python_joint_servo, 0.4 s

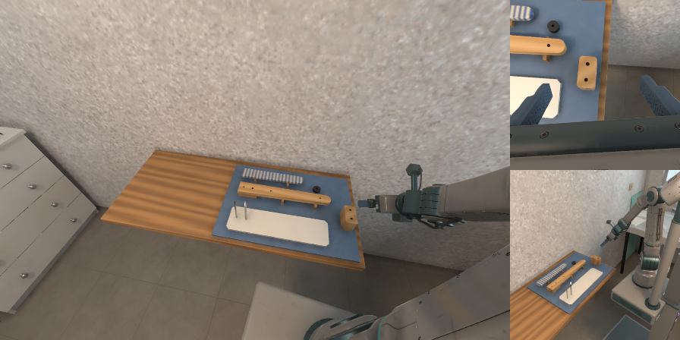R joints 56 7 35 139 70 17 77, 469 -89 235, 56 14 -82, 26 -96 2, 110. Torso joints 580. Base. Camera 0 175 772, 66 21 -72, 30 -95 0
arm.servo_j([0.982, 0.129, 0.614, 2.428, 1.226, 0.288, 1.336])
arm.gripper.move(0.110)
torso.move(0.580)
base.move(0.000, 0.000, 0.000)

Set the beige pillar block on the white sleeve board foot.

arm.servo_j([0.424, 0.196, 0.235, 2.391, 0.493, 0.197, 2.333])
arm.gripper.move(0.091)
